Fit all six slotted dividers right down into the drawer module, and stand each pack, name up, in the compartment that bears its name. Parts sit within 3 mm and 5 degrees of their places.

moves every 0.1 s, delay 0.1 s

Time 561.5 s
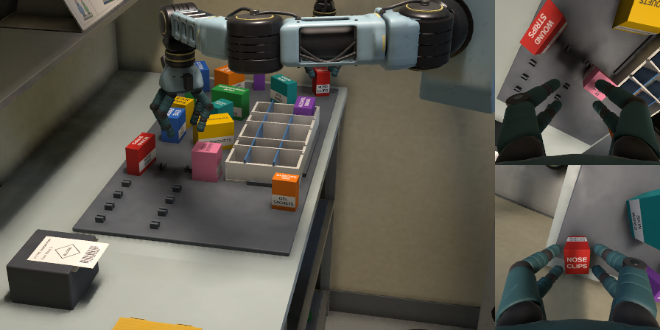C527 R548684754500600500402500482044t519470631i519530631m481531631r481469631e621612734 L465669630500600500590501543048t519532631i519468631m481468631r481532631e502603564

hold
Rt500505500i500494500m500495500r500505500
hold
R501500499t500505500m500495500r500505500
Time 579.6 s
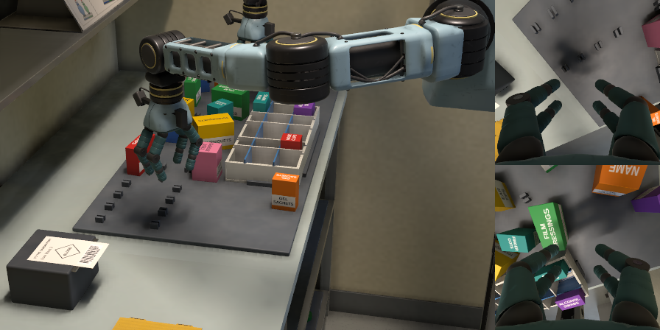C527 R500671720500600500557500582050t519467631i519533631m481533631r481467631e580606730 L462669580500600500571500571048t519532631i519468631m481468631r481532631e517603532

B503502551
B502501537
B501500521
hold
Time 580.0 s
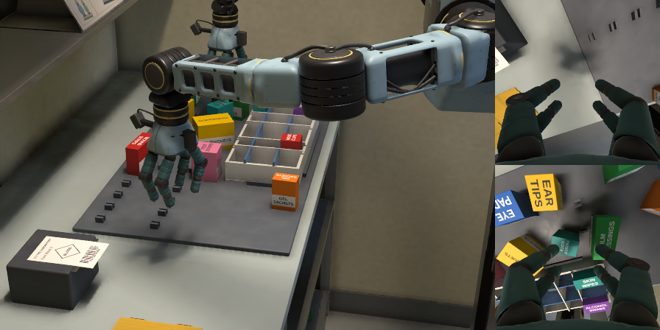C527 R485671703500600500546500589050t519467631i519533631m481533631r481467631e560606723 L466669559500600500561500580048t519532631i519468631m481468631r481532631e529603517

hold
hold
hold
hold
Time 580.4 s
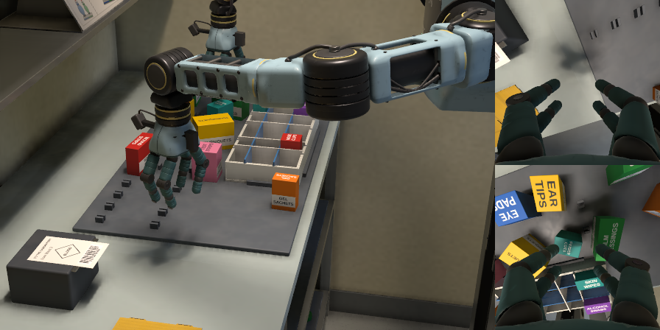C527 R485671703500600500545500589050t519467631i519533631m481533631r481467631e559606722 L467669559500600500560500580048t519532631i519468631m481468631r481532631e530603516

R503500506
R505502514
R508505528
R511507538
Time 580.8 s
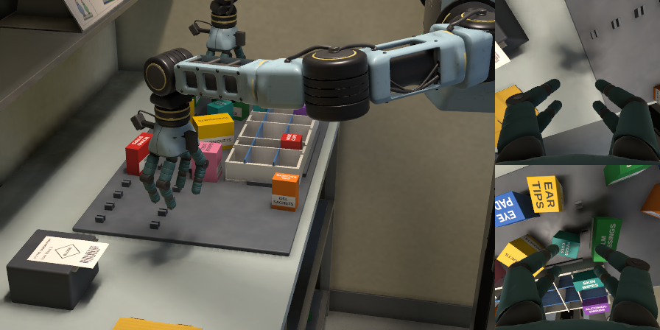C527 R485672705500600500545500589050t519467631i519533631m481533631r481467631e559606723 L467669559500600500560500580048t519532631i519468631m481468631r481532631e530603516

R511507538
R510506532
R506504520
hold
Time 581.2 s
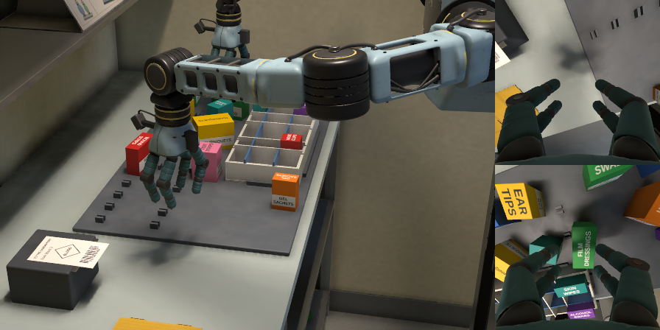C527 R488674716500600499545501589050t519467631i519533631m481533631r481467631e563607726 L467669559500600500560500580048t519532631i519468631m481468631r481532631e530603516

R502500504
hold
hold
hold
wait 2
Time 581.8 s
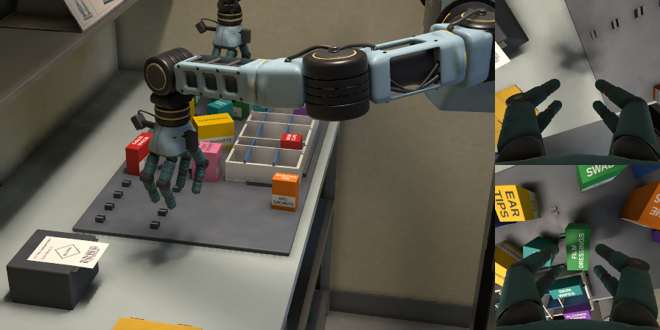C527 R488674717500600500545500589050t519467631i519533631m481533631r481467631e564607726 L467669559500600500560500580048t519532631i519468631m481468631r481532631e530603516

R501499499
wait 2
R501508499501501500500
R502516499
R502522499
R501522499
R501519499
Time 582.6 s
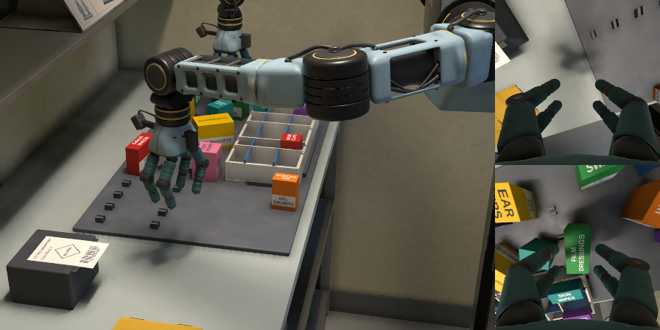C527 R489678717500600500546500589050t519467631i519533631m481533631r481467631e564608726 L467669559500600500560500580048t519532631i519468631m481468631r481532631e530603516

R501514500
R501508500
hold
hold
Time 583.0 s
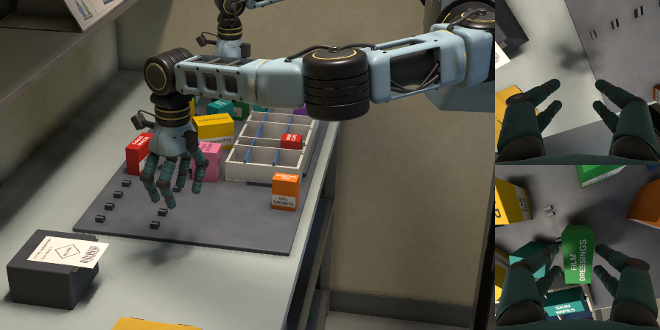C527 R488683717500600500546499589050t519467631i519533631m481533631r481467631e563610725 L467669559500600500560500580048t519532631i519468631m481468631r481532631e530603516

hold
hold
Rt500505500i500495500m500495500r500505500
R501500499
Rt500505500i500495500m500495500r500505500
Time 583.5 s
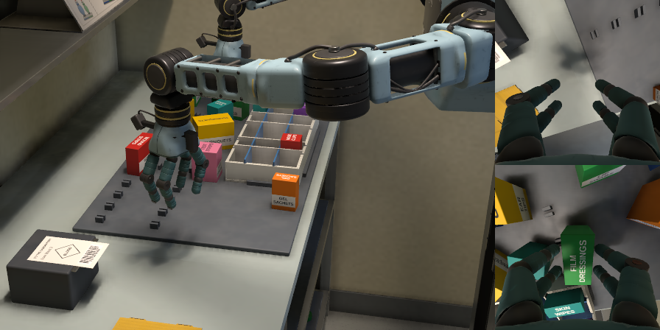C527 R488684717500600501546500589046t519469631i519531631m481531631r481469631e563610725 L467669559500600500560500580048t519532631i519468631m481468631r481532631e530603516

Rt500505500i500495500m500495500r500505500
Rt500505500i500495500m500495500r500505500
R501500500t500501500i500499500m500498500r500502500
Rt500503499i500493498m500493498r500507498
Rt500504499m500492498
hold
Ri500494499
hold
R501499499
R501494499
R501486500
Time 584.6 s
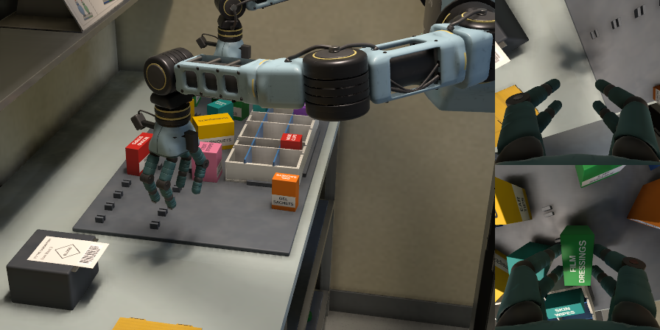C527 R489684717500600501546500589038t519473631i519527631m481527631r481473631e563610725 L467669559500600500560500580048t519532631i519468631m481468631r481532631e530603516

R501471500
R502453500
R504444496500502500500
R508444489500506500500
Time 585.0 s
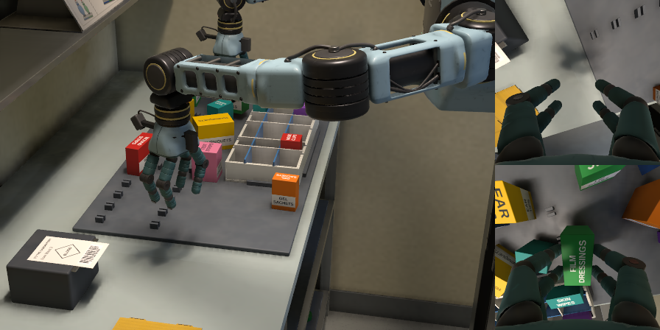C527 R488677717500600500546500589038t519473631i519527631m481527631r481473631e564608726 L467669559500600500560500580048t519532631i519468631m481468631r481532631e530603516

R515456478500514500500
R524472464500523500500
R533485451500532499500
R539494440499538499500e512495507
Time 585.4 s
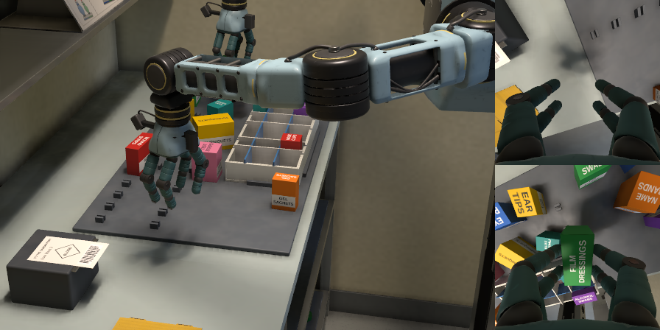C527 R492663713499600501556500583038t519473631i519527631m481527631r481473631e567603728 L467669559500600500560500580048t519532631i519468631m481468631r481532631e530603516

R544498434499542499500
R546499431499544500500
R547500430499545500500
R547500430499546500500
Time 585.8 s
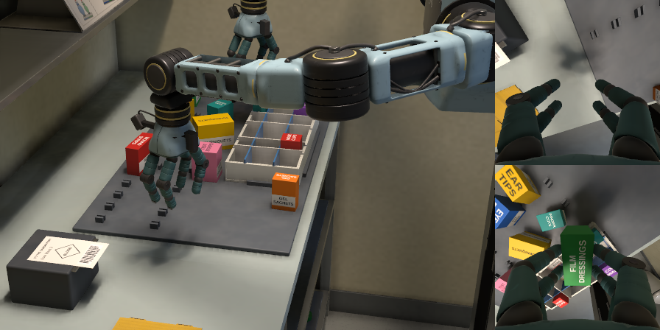C527 R504661695499600501584500554038t519473631i519527631m481527631r481473631e571602731 L467669559500600500560500580048t519532631i519468631m481468631r481532631e530603516

R546501431498545499500
R545501432498544499500
R541501439498539499500
R535502450499533499500
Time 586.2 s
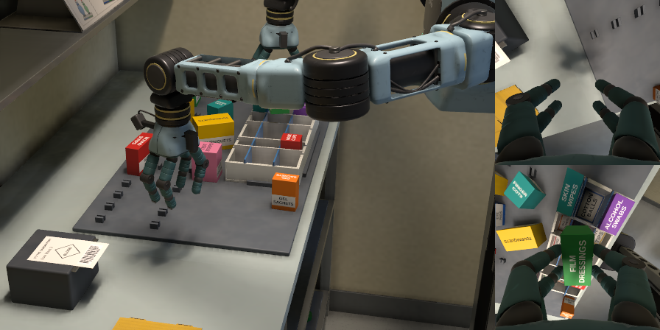C527 R517661674499600501599501511038t519473631i519527631m481527631r481473631e570603730 L467669559500600500560500580048t519532631i519468631m481468631r481532631e530603517

R525504464499524499500
R516507478
R508507489
hold
